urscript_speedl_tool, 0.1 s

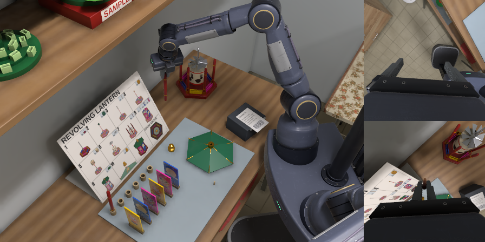R -53 982 1081, -10 96 25, 93 0 36, 10. L 199 883 221, 0 100 0, -15 0 99, 110. Base. Camera 1257, 1 76 65, 100 -1 0

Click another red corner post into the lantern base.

speedl(in_tool([0.180, 0.153, 0.006, -0.13, 0.07, 0.36]), a=5) # right
rq_move(254) # right
speedl(in_tool([0.000, 0.003, -0.001, 0.00, 0.00, 0.00]), a=5) # left
rq_move(0) # left
set_base([0.000, 0.000, 0.00])
